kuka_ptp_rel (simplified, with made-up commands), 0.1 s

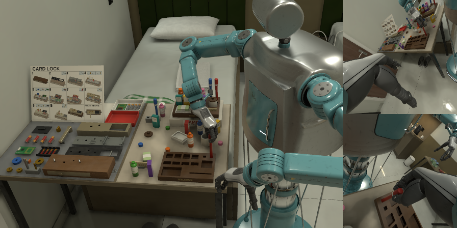R joints 68 59 -90 131 83 -49 -29, 280 -125 933, -4 0 -100, -10 100 0, 11, tips 15 32 124, 25 57 126, 6 58 125. L joints 65 87 -63 122 107 -56 -34, 376 305 1045, 0 0 -100, -47 88 0, 96, tips 15 12 123, 21 -106 124, 4 -106 125. Torso joints 360. Base. Camera 727 971 1854, -21 -80 -55, -95 31 -9

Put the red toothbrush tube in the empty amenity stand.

R: SET_thumb({thumb_x -0.1, thumb_y -3.1, thumb_z 0.0})
R: SET_index({index_x 0.0, index_y 2.0, index_z 0.0})
R: SET_middle({middle_x 0.1, middle_y 2.9, middle_z 0.9})
